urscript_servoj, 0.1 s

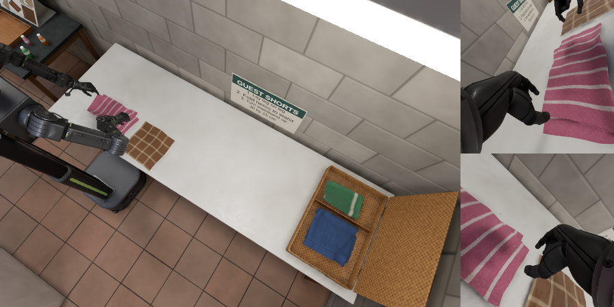R joints 33 47 -96 109 -16 -64 101, 377 -155 88, 12 0 -99, 99 1 12, 25, tips 13 13 104, 13 65 105, 5 37 62, -8 34 56, -18 33 50. L joints 51 51 -108 99 -6 -17 69, 403 152 88, 7 -7 -99, -67 73 -10, 25, tips 12 -13 104, 13 -65 105, 5 -37 62, -8 -34 56, -18 -33 50. Torso joints 935. Base. Camera 102 -1121 1583, 30 17 -94, 56 -83 3
servoj([0.5793, 0.8129, -1.6685, 1.9076, -0.2870, -1.1191, 1.7563]) # right
rq_move(175) # right
set_thumb([0.013, 0.013, 0.104]) # right
set_index([0.013, 0.065, 0.105]) # right
set_middle([0.005, 0.037, 0.062]) # right
set_ring([-0.008, 0.034, 0.056]) # right
set_little([-0.018, 0.033, 0.050]) # right
servoj([0.8833, 0.8949, -1.8776, 1.7345, -0.1051, -0.2955, 1.1988]) # left
rq_move(176) # left
set_thumb([0.012, -0.013, 0.104]) # left
set_index([0.013, -0.065, 0.105]) # left
set_middle([0.005, -0.037, 0.062]) # left
set_ring([-0.008, -0.034, 0.056]) # left
set_little([-0.018, -0.033, 0.050]) # left
set_torso([0.935])
set_base([0.000, 0.000, 0.0000])

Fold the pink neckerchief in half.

servoj([0.6010, 0.8000, -1.6598, 1.8662, -0.2294, -1.0815, 1.7313]) # right
set_thumb([0.013, 0.012, 0.104]) # right
set_ring([-0.008, 0.033, 0.056]) # right
set_little([-0.018, 0.033, 0.051]) # right
servoj([1.0631, 0.8057, -2.0738, 1.6132, 0.0025, -0.1128, 1.1193]) # left
set_little([-0.017, -0.033, 0.050]) # left
set_base([0.000, 0.000, 0.0001])
